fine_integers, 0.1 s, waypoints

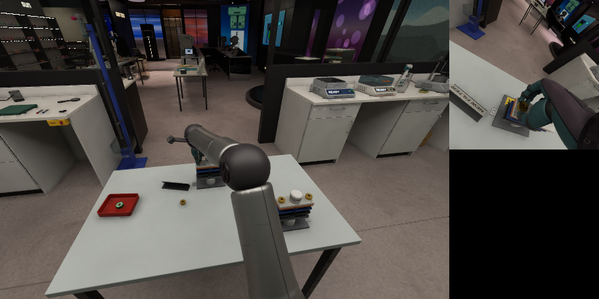R 736 74 151, -1 1 -100, 97 -24 -1, 17, tips 13 32 124, 24 64 125, 6 64 125, -10 40 62, -21 40 56. Base. Camera 28 131 672, 81 -22 -54, -26 -97 0
73590,7408,15099,-24650,-19313,26,1715,1325,3177,12362,2354,6398,12500,562,6385,12490,-969,4012,6181,-2069,3974,5571,0,0,0

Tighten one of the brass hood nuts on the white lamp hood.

73648,7437,15129,-27770,-14660,-34,242,1848,5482,11481,2167,5349,12199,544,5270,12017,-977,4015,6146,-1990,3901,5443,19,13,1
